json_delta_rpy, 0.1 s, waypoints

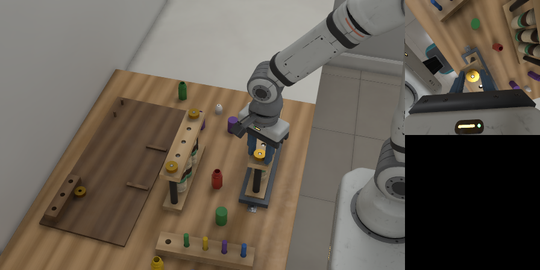R 371 -42 162, -1 0 -100, 92 -40 -1, 36. Base. Camera 274 777 1082, 19 -66 -72, -96 -27 -1

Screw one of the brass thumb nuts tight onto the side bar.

{"arm": {"position": {"x": -0.1, "y": -0.3, "z": 0.1}, "rotation": {"roll": 0.1, "pitch": -0.3, "yaw": 40.3}, "grip": 0.34}, "base": {"forward": -0.8, "left": 0.0, "turn_left": 0.0}}
